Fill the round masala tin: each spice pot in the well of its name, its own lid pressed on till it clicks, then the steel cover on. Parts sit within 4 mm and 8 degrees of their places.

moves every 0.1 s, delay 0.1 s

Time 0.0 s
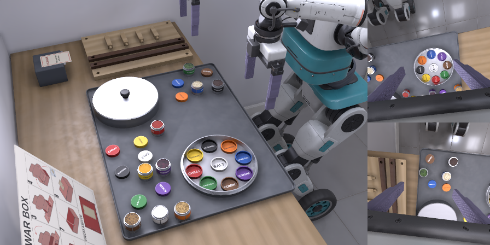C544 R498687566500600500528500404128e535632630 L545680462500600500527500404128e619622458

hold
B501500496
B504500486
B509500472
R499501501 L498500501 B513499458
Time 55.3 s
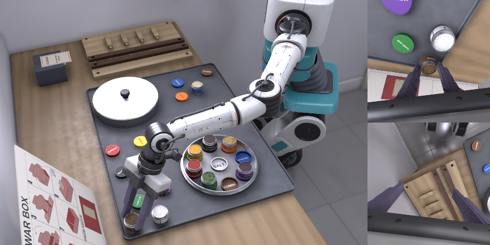C544 R488687634500600500474500403128e553632671 L456740398468589467572500431044e546675450

hold
hold
L500492500
L501484500
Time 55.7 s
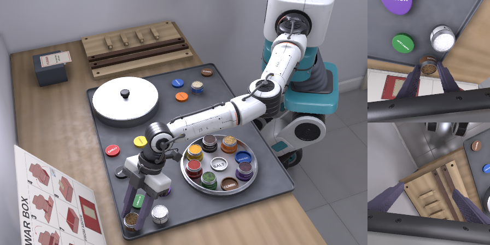C544 R488687634500600500474500403128e553632671 L456739398468589467572500431044e546675449

L505475502
L512471506500501500500
L525475513
L537482518500502500500
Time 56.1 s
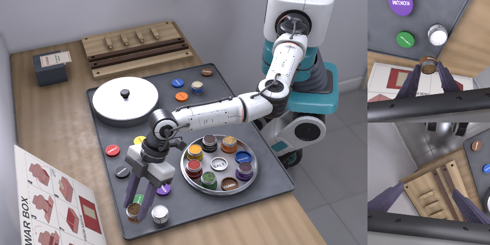C544 R488688634500600500474500403128e553632671 L462728401468589467571500430044e555673446

Re500500500 L545490521e553506489
L549497523501502499500
L550502525501503499500
L550502525
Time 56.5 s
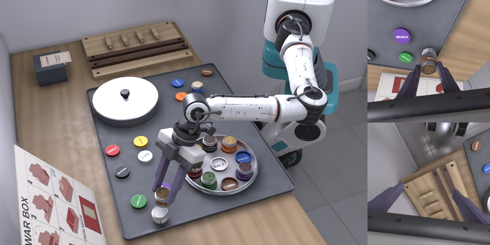C544 R488688634500600500474500403128e553632671 L483725410467589468569500428044e579676443

L550501525501502499500
L550501524501502499500
L550501524501502499500e549508513
L549501525501502500500
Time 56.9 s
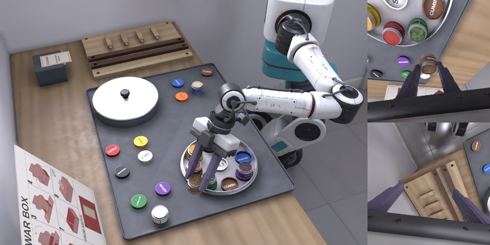C544 R489688634500600500474500403128e553632671 L506725421466589469567499426044e602678446

L547503524501502500500
L543505521501502499500
L532507516501502499500e531506519
L519506510e519507513
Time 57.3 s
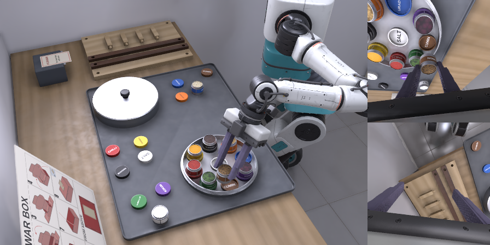C544 R489687634500600500474500403128e553632671 L524727430465589470565500424044e621681456

L509504504501501499500
hold
hold
hold
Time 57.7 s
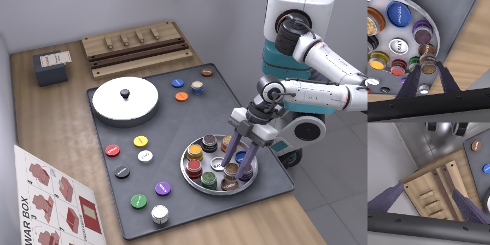C544 R488688634500600500474500403128e553632671 L526728431465589471564500423044e623682457

L498509500
L497518500
L498519500
L499516500
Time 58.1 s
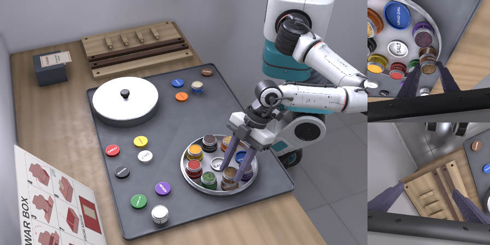C544 R488688634500600500474500403128e553632671 L525734431466589471564500423044e623682457

L500512500
L500509500
L500507500
L499509500
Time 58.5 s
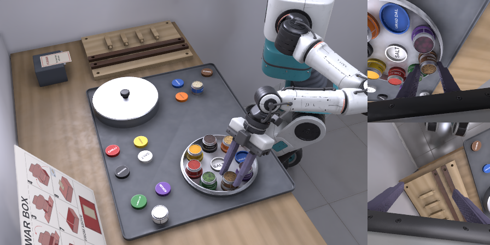C544 R489687634500600500474500403128e553632671 L526737431465589470564500423045e624683458

hold
hold
L497505498
hold
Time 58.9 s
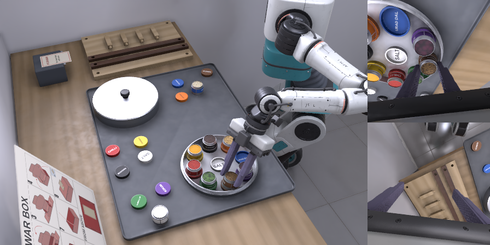C544 R489687634500600500474500403128e553632671 L526738431466589471564499423045e624683458

L497504498500500501513
hold
hold
hold
hold
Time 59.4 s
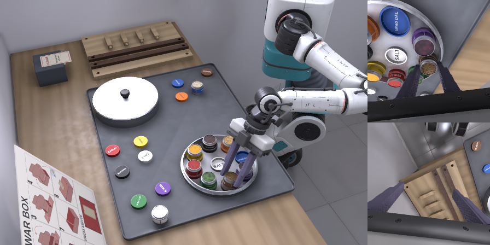C544 R489687634500600500474500403128e553632671 L526738431465589470564500423050e624683458

hold
L500499500
L500492500e500502500
L499485499e497499498
